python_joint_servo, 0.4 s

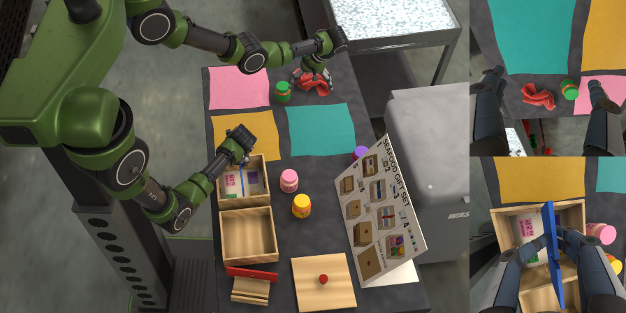R joints -58 8 80 31 -94 44, 279 209 140, 18 32 -93, 97 11 22, 0, tips 0 -3 142, 12 13 147, -12 13 147. L joints 29 41 40 -20 -116 -33, 540 520 211, 0 0 -100, -100 0 0, 126, tips 0 75 145, 12 -74 147, -12 -74 147. Torso joints 843. Base. Camera 429 -766 1566, -9 57 -81, 100 7 -7
right.servo_j([-1.017, 0.134, 1.390, 0.533, -1.633, 0.773])
right.gripper.move(0.000)
right.move_thumb(0.000, -0.003, 0.142)
right.move_index(0.012, 0.013, 0.147)
right.move_middle(-0.012, 0.013, 0.147)
left.servo_j([0.512, 0.716, 0.698, -0.358, -2.020, -0.568])
left.gripper.move(0.126)
left.move_thumb(0.000, 0.075, 0.145)
left.move_index(0.012, -0.074, 0.147)
left.move_middle(-0.012, -0.074, 0.147)
torso.move(0.843)
base.move(0.000, 0.000, 0.000)

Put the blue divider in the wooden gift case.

right.servo_j([-1.024, 0.146, 1.349, 0.524, -1.612, 0.769])
right.move_thumb(0.000, 0.017, 0.131)
right.move_index(0.012, -0.010, 0.136)
right.move_middle(-0.012, -0.011, 0.136)
base.move(0.000, 0.000, 0.001)
